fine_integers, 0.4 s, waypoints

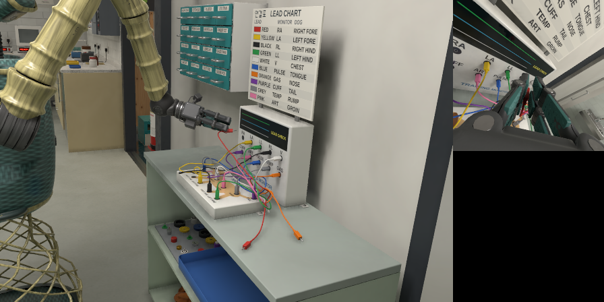R 721 -280 1007, 76 -60 -23, -45 -76 48, 11. Base. Camera 55 -1498 1328, 47 84 -29, 88 -48 4
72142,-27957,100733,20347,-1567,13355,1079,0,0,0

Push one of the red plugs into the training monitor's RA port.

76245,-16853,95224,20909,4151,14279,0,5,10,0
